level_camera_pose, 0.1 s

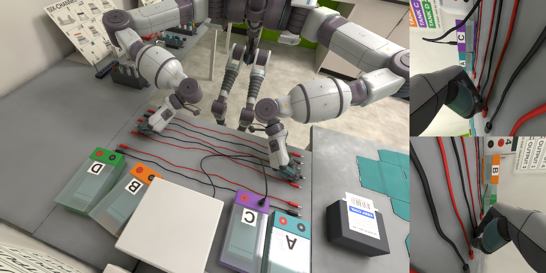R -230 611 530, -79 57 24, -32 -4 -95, 0, tips 21 45 153, 24 72 155, 9 56 79. L 357 613 323, 76 58 -31, 34 6 94, 0, tips 21 -45 153, 24 -70 155, 9 -56 78. Base. Camera 632, 3 78 62, 100 -4 0
R442653382421557524468496405000t500500500i500500500m500500500 L589653331576558469534506594000t500500500i500500500m500500500 B500500500

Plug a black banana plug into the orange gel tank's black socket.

R443651383t502509498i501492497 L589651331576558469534506594000t502494499i501508498
